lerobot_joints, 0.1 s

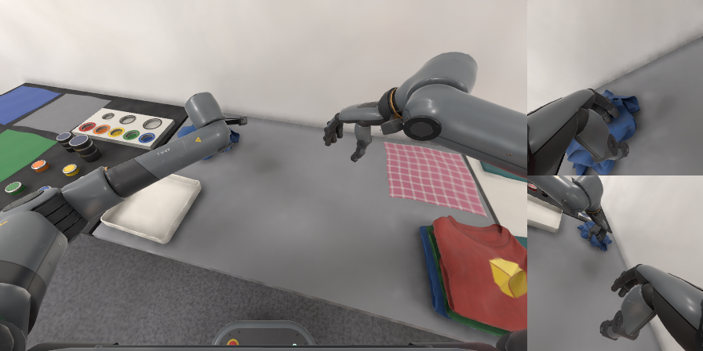R joints 37 86 -29 133 81 -60 24, 510 -192 943, -1 0 -100, 81 58 0, 57, tips 16 10 123, 27 84 125, 6 84 125, -16 84 121. L joints 49 43 -52 97 28 -78 68, 671 143 823, 4 1 -100, -98 -18 -4, 46, tips 17 -15 124, 26 -78 125, 6 -78 125, -15 -78 121. Torso joints 543. Base. Head 0 50. Camera 127 0 1294, 64 0 -77, 0 -100 0
{"right_j1.pos": 37.0, "right_j2.pos": 86.3, "right_j3.pos": -28.7, "right_j4.pos": 133.5, "right_j5.pos": 80.8, "right_j6.pos": -60.1, "right_j7.pos": 23.8, "right_grip.pos": 59, "right_thumb_x.pos": 16.5, "right_thumb_y.pos": 10.2, "right_thumb_z.pos": 123.5, "right_index_x.pos": 26.9, "right_index_y.pos": 83.6, "right_index_z.pos": 124.8, "right_middle_x.pos": 5.6, "right_middle_y.pos": 83.6, "right_middle_z.pos": 124.9, "right_ring_x.pos": -15.9, "right_ring_y.pos": 83.8, "right_ring_z.pos": 120.7, "left_j1.pos": 48.8, "left_j2.pos": 43.4, "left_j3.pos": -52.5, "left_j4.pos": 97.4, "left_j5.pos": 28.1, "left_j6.pos": -77.8, "left_j7.pos": 68.0, "left_grip.pos": 48, "left_thumb_x.pos": 16.8, "left_thumb_y.pos": -15.4, "left_thumb_z.pos": 123.5, "left_index_x.pos": 26.4, "left_index_y.pos": -78.3, "left_index_z.pos": 124.9, "left_middle_x.pos": 5.6, "left_middle_y.pos": -78.2, "left_middle_z.pos": 124.6, "left_ring_x.pos": -15.4, "left_ring_y.pos": -78.3, "left_ring_z.pos": 121.3, "t1.pos": 543.1, "forward.pos": 0.0, "left.pos": 0.0, "turn_left.pos": 0.0, "pan.pos": 0.0, "tilt.pos": 50.0}

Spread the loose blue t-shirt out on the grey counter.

{"right_j1.pos": 37.0, "right_j2.pos": 86.2, "right_j3.pos": -28.8, "right_j4.pos": 133.4, "right_j5.pos": 80.8, "right_j6.pos": -60.2, "right_j7.pos": 23.7, "right_grip.pos": 59, "right_thumb_x.pos": 16.4, "right_thumb_y.pos": 10.0, "right_thumb_z.pos": 123.5, "right_index_x.pos": 27.0, "right_index_y.pos": 83.4, "right_index_z.pos": 124.8, "right_middle_x.pos": 5.6, "right_middle_y.pos": 83.4, "right_middle_z.pos": 124.8, "right_ring_x.pos": -16.0, "right_ring_y.pos": 83.6, "right_ring_z.pos": 120.7, "left_j1.pos": 48.5, "left_j2.pos": 43.1, "left_j3.pos": -52.8, "left_j4.pos": 96.7, "left_j5.pos": 27.6, "left_j6.pos": -77.0, "left_j7.pos": 68.1, "left_grip.pos": 48, "left_thumb_x.pos": 16.9, "left_thumb_y.pos": -15.5, "left_thumb_z.pos": 123.6, "left_index_x.pos": 26.5, "left_index_y.pos": -77.7, "left_index_z.pos": 124.7, "left_middle_x.pos": 5.6, "left_middle_y.pos": -78.3, "left_middle_z.pos": 124.6, "left_ring_x.pos": -15.4, "left_ring_y.pos": -77.3, "left_ring_z.pos": 120.3, "t1.pos": 543.1, "forward.pos": 0.0, "left.pos": 0.0, "turn_left.pos": 0.0, "pan.pos": 0.1, "tilt.pos": 50.0}
